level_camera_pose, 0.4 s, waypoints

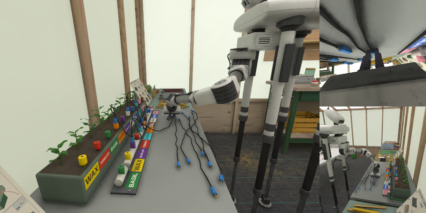R 82 395 1089, 7 71 70, -100 0 9, 12. Base. Camera 413, -1 28 96, 100 2 0
R520599522507571570400500509012 B500500500

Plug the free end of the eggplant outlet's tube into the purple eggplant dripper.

R516574514523588542411501546000
